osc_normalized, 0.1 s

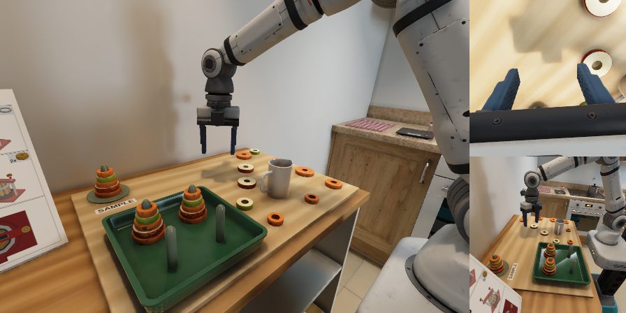R 596 130 104, -1 0 -100, -68 -73 0, 70. Base. Camera 120 501 306, 69 -63 -34, -66 -75 4

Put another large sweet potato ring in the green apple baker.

[0.062, -0.136, -0.026, 0.000, 0.000, 0.000, -0.27, 0.000, 0.000, 0.000]
